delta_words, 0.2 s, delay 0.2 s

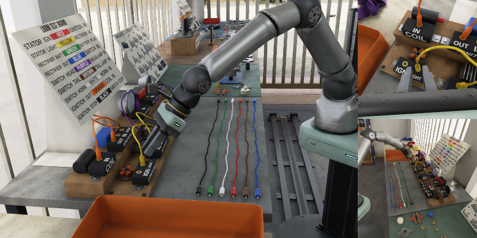R -106 444 865, -62 76 -19, -29 0 96, 20. Base. Camera 527, -2 39 92, 100 5 0

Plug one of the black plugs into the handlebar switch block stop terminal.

R right 22 up 77 away 10 tipaway 4 ccw 7 tipright 12 B500500500
